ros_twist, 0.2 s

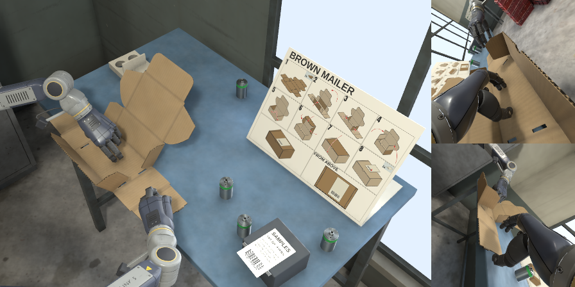R 535 -259 841, 53 37 -77, 16 84 51, 65, tips 14 7 123, 26 86 127, 5 87 127, -10 41 63, -21 40 57. L 564 17 819, 28 -5 -96, 2 100 -4, 50, tips 14 -14 124, 24 -79 125, 6 -80 125, -10 -41 66, -21 -39 60. Base. Camera 186 -862 1864, 45 49 -75, 74 -67 0

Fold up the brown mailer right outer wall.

right_twist: {linear: {x: -0.229, y: -0.049, z: -0.141}, angular: {x: 0.57, y: -0.81, z: -0.07}}
right_gripper: {position: 0.065}
right_thumb: {thumb_x: 0.000, thumb_y: 0.000, thumb_z: 0.000}
right_index: {index_x: 0.000, index_y: 0.000, index_z: 0.000}
right_middle: {middle_x: 0.000, middle_y: 0.000, middle_z: 0.000}
right_ring: {ring_x: 0.000, ring_y: -0.001, ring_z: 0.005}
right_little: {little_x: 0.000, little_y: 0.000, little_z: 0.000}
left_twist: {linear: {x: -0.002, y: 0.000, z: 0.001}, angular: {x: 0.00, y: 0.00, z: 0.00}}
left_gripper: {position: 0.064}
left_thumb: {thumb_x: 0.004, thumb_y: 0.008, thumb_z: 0.002}
left_index: {index_x: 0.000, index_y: 0.000, index_z: 0.000}
left_middle: {middle_x: 0.000, middle_y: 0.000, middle_z: 0.000}
left_ring: {ring_x: 0.000, ring_y: 0.000, ring_z: 0.000}
left_little: {little_x: 0.000, little_y: 0.000, little_z: 0.000}
cmd_vel: {linear: {x: 0.000, y: 0.000}, angular: {z: 0.00}}
